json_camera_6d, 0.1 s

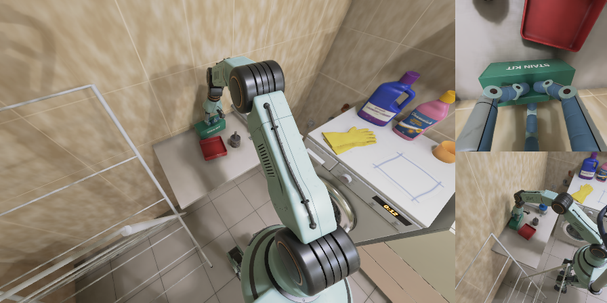R -92 -163 858, -18 57 80, -98 -6 -18, 15, tips 0 -12 143, 12 6 145, -17 12 147. Base. Camera 667, 0 -60 -80
{"arm": {"position": [-0.092, -0.163, 0.858], "rotation": [0.053, 0.820, -0.570, -0.982, -0.062, -0.180], "gripper": 0.015, "thumb": [0.000, -0.012, 0.143], "index": [0.012, 0.006, 0.145], "middle": [-0.017, 0.012, 0.147]}, "base": [0.000, 0.000, 0.000]}

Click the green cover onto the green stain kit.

{"arm": {"position": [-0.093, -0.164, 0.859], "rotation": [0.053, 0.821, -0.569, -0.981, -0.064, -0.183], "gripper": 0.000, "thumb": [0.000, -0.014, 0.145], "index": [0.010, 0.007, 0.144], "middle": [-0.011, 0.006, 0.144]}, "base": [0.000, 0.000, 0.000]}
